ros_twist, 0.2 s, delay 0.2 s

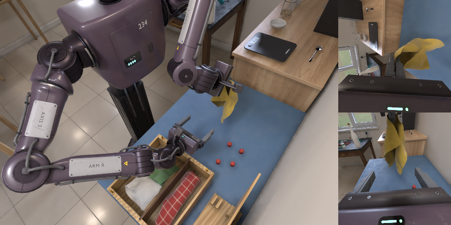R 376 33 228, -10 96 -25, 99 10 0, 99. L 362 207 332, -7 76 -64, 6 -64 -77, 2. Base. Camera 651 -292 901, -48 34 -80, 69 72 -10

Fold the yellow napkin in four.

right_twist: {linear: {x: 0.000, y: 0.000, z: 0.000}, angular: {x: 0.00, y: 0.00, z: 0.00}}
right_gripper: {position: 0.099}
left_twist: {linear: {x: 0.000, y: 0.000, z: 0.000}, angular: {x: 0.00, y: 0.00, z: 0.00}}
left_gripper: {position: 0.000}
cmd_vel: {linear: {x: 0.000, y: 0.000}, angular: {z: 0.00}}
